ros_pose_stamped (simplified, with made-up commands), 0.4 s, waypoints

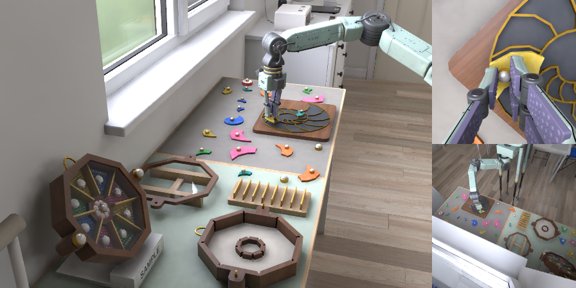R 818 68 64, 0 0 -100, -54 -84 0, 12. Base. Camera 294 1614 756, 39 -80 -45, -90 -43 0
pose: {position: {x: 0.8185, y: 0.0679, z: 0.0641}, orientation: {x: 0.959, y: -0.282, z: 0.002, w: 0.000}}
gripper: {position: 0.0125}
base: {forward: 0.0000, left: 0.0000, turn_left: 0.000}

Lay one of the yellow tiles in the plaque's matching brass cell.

pose: {position: {x: 0.8176, y: 0.0675, z: 0.0572}, orientation: {x: 0.960, y: -0.281, z: 0.003, w: 0.001}}
gripper: {position: 0.0000}
